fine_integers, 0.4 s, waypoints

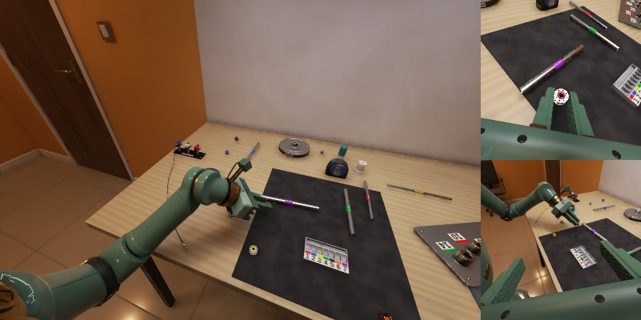R 372 -188 216, 27 90 -35, 96 -21 19, 110. L 549 145 49, 58 -56 -60, -69 -72 0, 20. Base. Camera 195 40 470, 72 37 -59, 46 -89 0
37193,-18823,21622,-16073,-14802,-13093,11000,54930,14468,4882,23589,-9501,11829,1959,0,0,0

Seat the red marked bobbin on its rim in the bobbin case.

37167,-18809,21650,-16072,-14809,-13097,11000,54537,13242,20132,24040,-10517,10567,1558,-3,6,0
